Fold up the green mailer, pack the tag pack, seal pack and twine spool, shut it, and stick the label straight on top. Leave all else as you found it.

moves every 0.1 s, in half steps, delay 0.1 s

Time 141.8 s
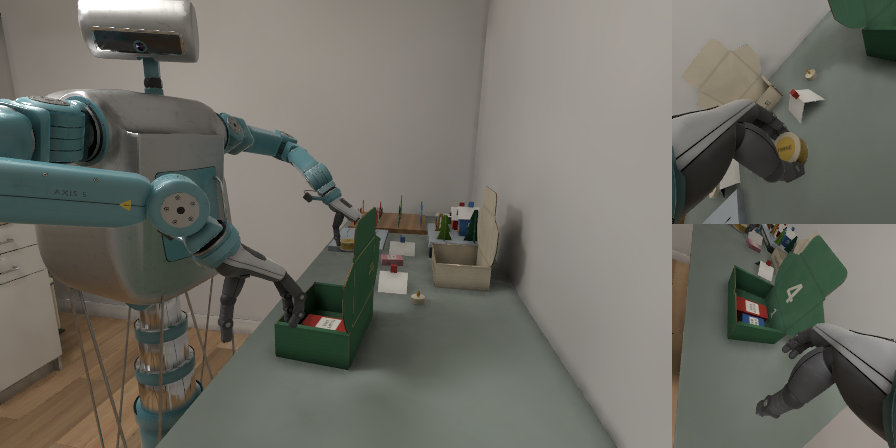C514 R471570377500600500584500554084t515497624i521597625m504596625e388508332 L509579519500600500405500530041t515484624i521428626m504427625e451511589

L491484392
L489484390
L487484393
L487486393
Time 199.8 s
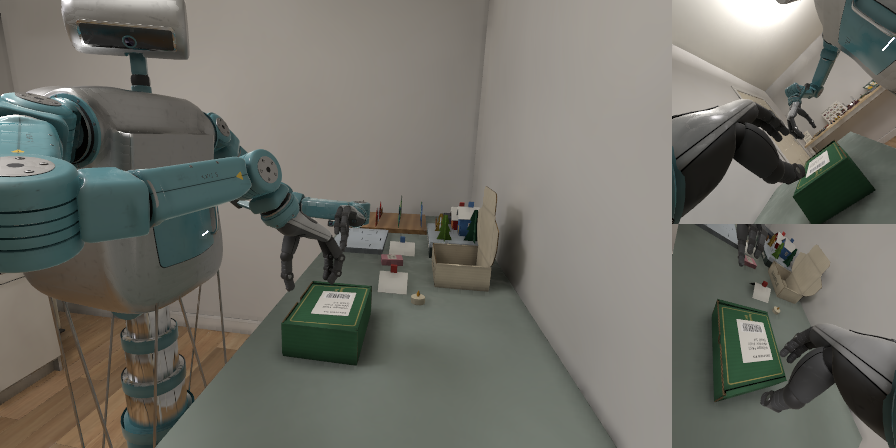C514 R486564406501600500584499554063t515508624i522586625m504586625e426519335 L502566483483557420512582556052t515487624i521420625m504420625e450551553

R463490419
R475492441
R487496470
hold
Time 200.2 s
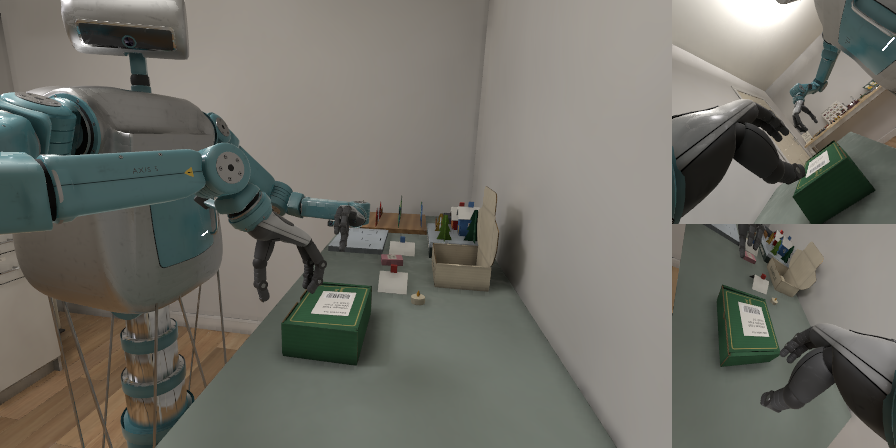C514 R479561391501600500584499554063t515508624i522586625m504586625e409514326 L502566483483557420512582556052t515487624i521420625m504420625e450551553

hold
hold
hold
hold
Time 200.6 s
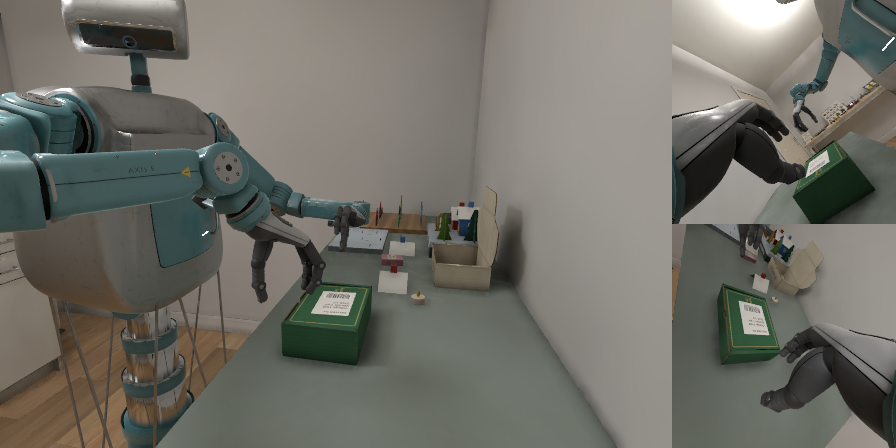C514 R479562391500600500584500554063t515508624i522586625m504586625e408514325 L502566483483557420512582556052t515487624i521420625m504420625e450551553

hold
hold
hold
hold
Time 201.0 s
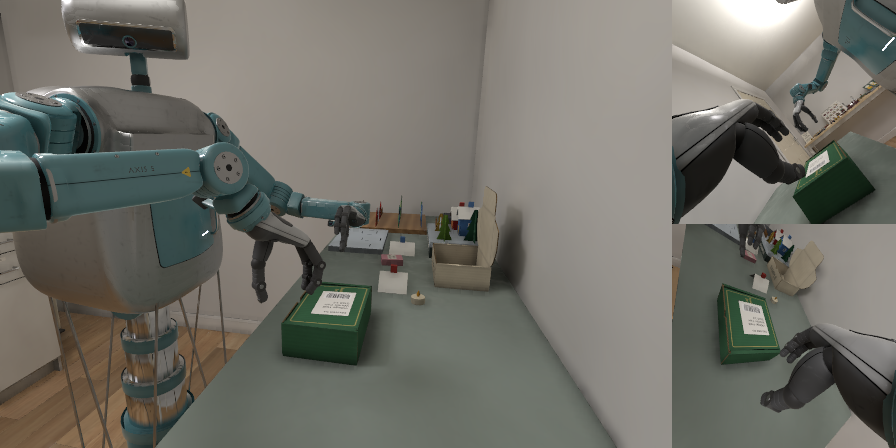C514 R479562391500600500584500554063t515508624i522586625m504586625e408514325 L502566483483557420512582556052t515487624i521420625m504420625e450551553

hold
hold
hold
hold
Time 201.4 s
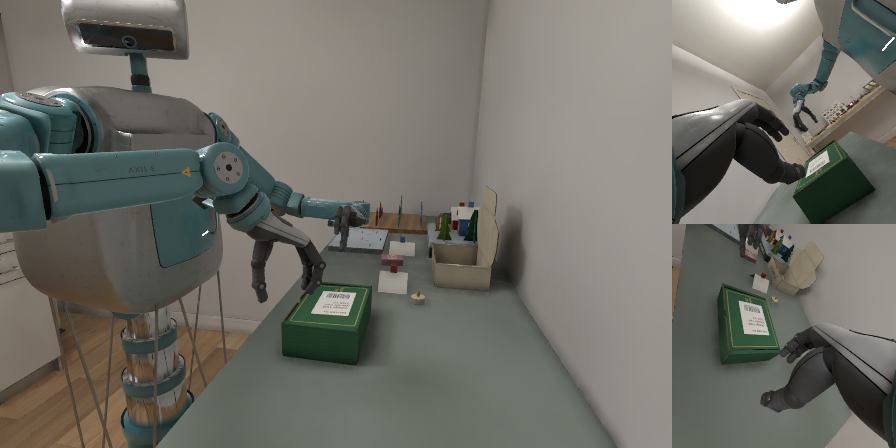C514 R479562391500600500584500554063t515508624i522586625m504586625e408514325 L502566483483557420512582556052t515487624i521420625m504420625e450551553

done
